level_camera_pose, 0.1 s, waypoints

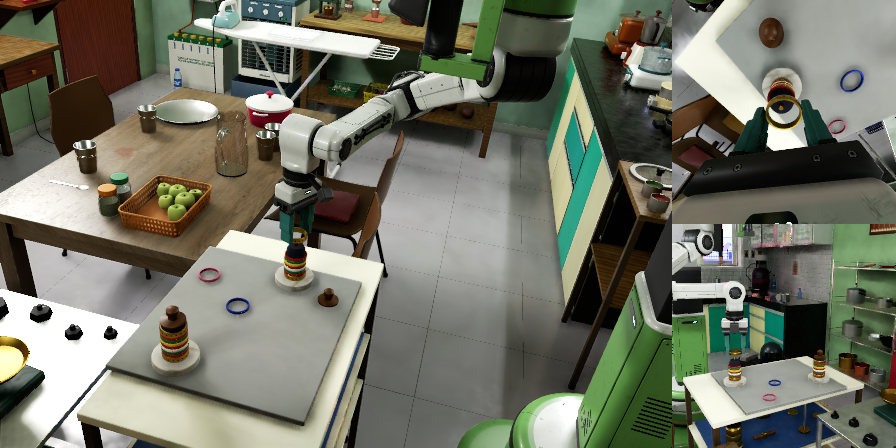R -30 671 1067, 0 100 0, -65 0 -76, 48. Base. Camera 817, 4 52 85, 100 -8 0
R493668517500600500435500424048 B500500500

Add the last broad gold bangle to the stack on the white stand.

R493669518500600500435500424044
